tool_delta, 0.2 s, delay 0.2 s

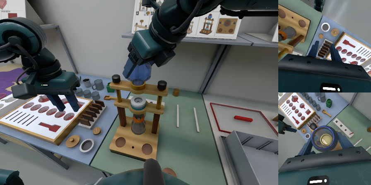R -2 140 286, -40 81 43, 74 0 68, 79. L -231 252 233, -1 100 0, -100 -1 2, 38. Base. Head 6 39. Camera 1277, 0 63 78, 100 0 0

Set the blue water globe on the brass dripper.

R497499503500500500490 L500500500 B500500500
